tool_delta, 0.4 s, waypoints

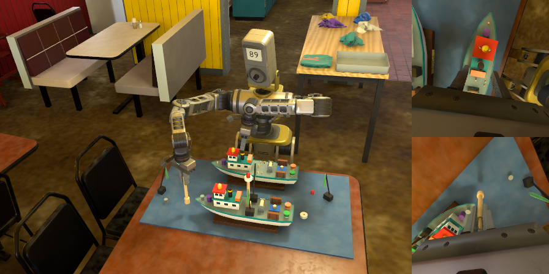R -155 1018 1228, 0 100 0, -72 0 69, 11. L 114 992 1442, -16 99 4, 27 0 96, 50. Base. Camera 1212, -4 55 84, 100 6 0

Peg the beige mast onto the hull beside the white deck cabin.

R451486422500500503489 L455443474500496497500 B500500500
